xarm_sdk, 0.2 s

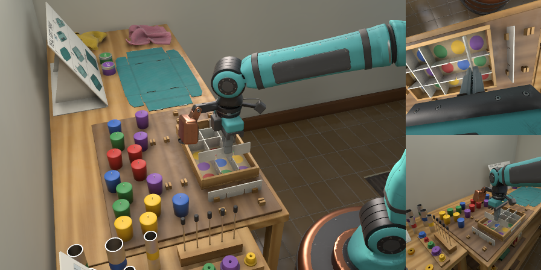R 548 -31 93, 0 1 -100, -37 93 0, 1. Camera 538 885 827, 7 -80 -60, -100 -8 -1
arm.set_servo_cartesian([547.9, -31.5, 93.3, 179.7, 0.1, -158.2])
arm.set_gripper_position(10)

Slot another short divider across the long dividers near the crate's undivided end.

arm.set_servo_cartesian([549.7, -37.8, 92.5, 180.2, 0.2, -158.2])
arm.set_gripper_position(2)
